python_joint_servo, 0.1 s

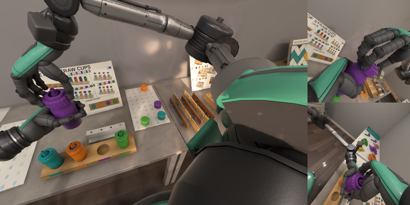R joints 98 49 -76 113 100 -69 3, 410 -47 399, -1 -1 -100, 45 90 -1, 50, tips 14 13 124, 21 77 125, 4 80 125, -13 74 121, -28 74 109. L joints 39 36 -51 104 121 -36 22, 400 -83 336, -51 -86 -6, -86 52 1, 11, tips 15 -27 122, 21 -59 123, 5 -49 122, -12 -55 120, -28 -72 109. Torso joints 386. Base. Head -44 42. Camera 67 -58 610, 52 -51 -68, -70 -72 1
right.servo_j([1.702, 0.851, -1.330, 1.974, 1.746, -1.209, 0.054])
right.gripper.move(0.050)
right.move_thumb(0.014, 0.013, 0.124)
right.move_index(0.021, 0.077, 0.125)
right.move_middle(0.004, 0.080, 0.125)
right.move_ring(-0.013, 0.074, 0.121)
right.move_little(-0.028, 0.074, 0.109)
left.servo_j([0.688, 0.625, -0.885, 1.821, 2.116, -0.637, 0.378])
left.gripper.move(0.011)
left.move_thumb(0.015, -0.027, 0.122)
left.move_index(0.021, -0.059, 0.123)
left.move_middle(0.005, -0.049, 0.122)
left.move_ring(-0.012, -0.055, 0.120)
left.move_little(-0.028, -0.072, 0.109)
torso.move(0.386)
base.move(0.000, 0.000, 0.000)
head.move(-0.773, 0.741)

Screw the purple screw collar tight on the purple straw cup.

right.servo_j([1.795, 0.824, -1.405, 2.088, 1.465, -1.280, 0.692])
right.gripper.move(0.035)
right.move_thumb(0.016, 0.029, 0.122)
right.move_index(0.020, 0.070, 0.125)
right.move_middle(0.005, 0.074, 0.124)
right.move_ring(-0.012, 0.072, 0.121)
left.servo_j([0.686, 0.639, -0.894, 1.840, 2.094, -0.597, 0.406])
left.gripper.move(0.000)
left.move_thumb(0.018, -0.054, 0.113)
left.move_index(0.020, -0.046, 0.120)
left.move_middle(0.004, -0.045, 0.120)
left.move_ring(-0.011, -0.050, 0.118)
left.move_little(-0.027, -0.070, 0.109)
head.move(-0.771, 0.741)
